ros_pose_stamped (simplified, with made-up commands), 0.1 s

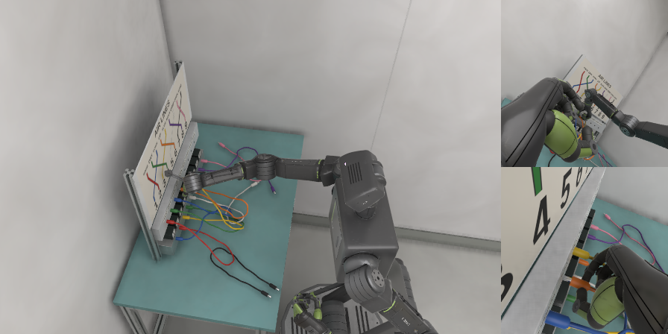R 663 -313 165, 35 1 -94, -24 -97 -10, 3, tips 19 33 107, 19 56 109, 7 45 62, -10 44 55, -22 42 51. L 210 181 249, 8 -99 9, -87 -11 -49, 17, tips 17 -25 106, 17 -69 108, 6 -44 75, -10 -40 66, -21 -39 59. Base. Camera 370 875 1746, 1 -64 -77, -100 0 -2
right_pose: {position: {x: 0.6630, y: -0.3125, z: 0.1653}, orientation: {x: -0.976, y: 0.129, z: -0.174, w: 0.026}}
right_gripper: {position: 0.0028}
right_thumb: {thumb_x: 0.0192, thumb_y: 0.0326, thumb_z: 0.1071}
right_index: {index_x: 0.0192, index_y: 0.0558, index_z: 0.1088}
right_middle: {middle_x: 0.0068, middle_y: 0.0449, middle_z: 0.0621}
right_ring: {ring_x: -0.0098, ring_y: 0.0438, ring_z: 0.0554}
right_little: {little_x: -0.0220, little_y: 0.0423, little_z: 0.0506}
left_pose: {position: {x: 0.2103, y: 0.1809, z: 0.2491}, orientation: {x: 0.365, y: -0.568, z: 0.650, w: 0.348}}
left_gripper: {position: 0.0168}
left_thumb: {thumb_x: 0.0167, thumb_y: -0.0245, thumb_z: 0.1060}
left_index: {index_x: 0.0170, index_y: -0.0690, index_z: 0.1078}
left_middle: {middle_x: 0.0064, middle_y: -0.0438, middle_z: 0.0745}
left_ring: {ring_x: -0.0098, ring_y: -0.0401, ring_z: 0.0658}
left_little: {little_x: -0.0214, little_y: -0.0391, little_z: 0.0593}
base: {forward: 0.0000, left: 0.0000, turn_left: 0.000}

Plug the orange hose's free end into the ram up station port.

right_pose: {position: {x: 0.6655, y: -0.3132, z: 0.1655}, orientation: {x: -0.976, y: 0.129, z: -0.174, w: 0.026}}
right_gripper: {position: 0.0000}
right_thumb: {thumb_x: 0.0204, thumb_y: 0.0430, thumb_z: 0.1017}
right_index: {index_x: 0.0215, index_y: 0.0408, index_z: 0.0987}
right_middle: {middle_x: 0.0068, middle_y: 0.0456, middle_z: 0.0613}
right_ring: {ring_x: -0.0099, ring_y: 0.0438, ring_z: 0.0553}
right_little: {little_x: -0.0217, little_y: 0.0423, little_z: 0.0510}
left_pose: {position: {x: 0.2097, y: 0.1812, z: 0.2492}, orientation: {x: 0.365, y: -0.568, z: 0.650, w: 0.348}}
left_gripper: {position: 0.0170}
left_thumb: {thumb_x: 0.0166, thumb_y: -0.0244, thumb_z: 0.1061}
left_index: {index_x: 0.0166, index_y: -0.0690, index_z: 0.1078}
left_middle: {middle_x: 0.0064, middle_y: -0.0439, middle_z: 0.0748}
left_little: {little_x: -0.0209, little_y: -0.0390, little_z: 0.0587}
base: {forward: -0.0001, left: 0.0002, turn_left: 0.000}
